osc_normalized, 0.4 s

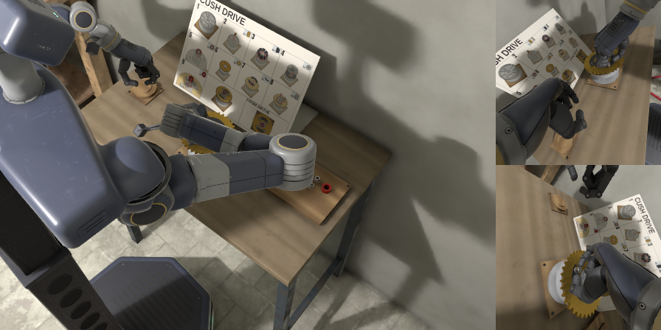R 372 35 101, 16 -11 -98, 60 80 1, 8, tips 19 31 106, 19 66 108, 7 43 74, -10 40 66, -21 39 59. L 359 229 151, -15 -21 -96, -79 62 -1, 6, tips 18 -31 106, 18 -62 108, 6 -43 74, -10 -40 66, -21 -39 60. Base. Camera -116 -686 1226, 39 40 -83, 72 -70 0

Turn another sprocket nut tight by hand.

[-0.044, 0.183, -0.003, 0.000, 0.000, 0.000, 0.85, -0.008, 0.000, 0.000, 0.000, 0.000, 0.000, 0.000, 0.000, 0.000, 0.000, 0.000, 0.000, 0.000, 0.000, 0.000, 0.014, -0.017, -0.001, 0.000, 0.000, 0.000, 0.87, 0.000, 0.000, 0.000, 0.000, 0.000, 0.000, 0.000, 0.000, 0.000, 0.000, 0.000, 0.000, 0.000, 0.000, 0.000, 0.005, -0.006, -0.006]
